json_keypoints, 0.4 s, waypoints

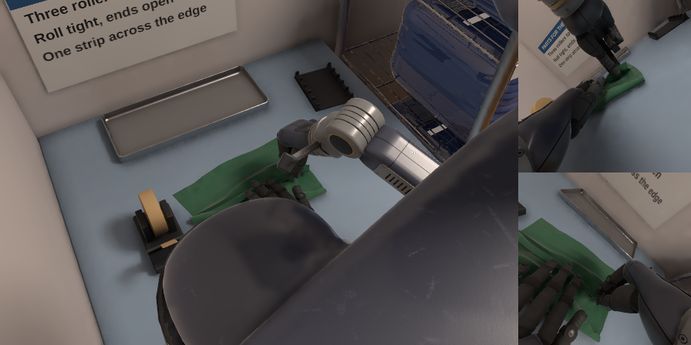R 473 -42 888, 2 1 -100, 99 13 3, 0, tips 15 42 126, 24 51 126, 6 51 127, -10 43 56, -22 42 51. L 384 17 835, 44 7 -90, -88 -15 -44, 29, tips 55 -104 74, 27 -144 97, 5 -153 102, -18 -145 97, -40 -123 85. Base. Camera -54 265 1643, 57 -25 -78, -44 -90 -3
{"right": {"points": [469.8, -42.6, 1008.4, 462.8, -43.1, 888.2, 482.6, -40.4, 888.7], "thumb": [14.7, 41.6, 125.9], "index": [24.1, 51.0, 125.8], "middle": [5.7, 51.1, 126.6], "ring": [-10.0, 43.1, 55.8], "little": [-22.0, 42.0, 50.8]}, "left": {"points": [331.6, 8.1, 942.7, 362.0, 12.7, 824.1, 405.7, 20.3, 845.9], "thumb": [55.3, -104.1, 74.4], "index": [27.0, -143.6, 96.9], "middle": [4.6, -153.4, 102.1], "ring": [-17.6, -144.7, 97.2], "little": [-40.2, -123.0, 84.8]}, "base": [0.0, 0.0, 0.000]}

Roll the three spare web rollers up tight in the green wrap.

{"right": {"points": [490.3, -42.6, 999.7, 483.4, -43.0, 879.5, 503.2, -40.4, 880.0], "thumb": [16.1, 55.6, 121.7], "index": [22.1, 43.9, 123.4], "middle": [5.8, 44.3, 123.3], "ring": [-9.9, 42.7, 55.8], "little": [-21.4, 41.4, 51.0]}, "left": {"points": [286.3, 13.4, 944.5, 316.7, 17.3, 825.9, 360.3, 23.7, 847.4], "thumb": [55.2, -104.2, 74.3], "index": [26.8, -143.6, 96.5], "middle": [4.6, -153.1, 102.3], "ring": [-17.5, -144.9, 97.4], "little": [-40.0, -122.3, 85.7]}, "base": [-0.1, -0.1, 0.000]}
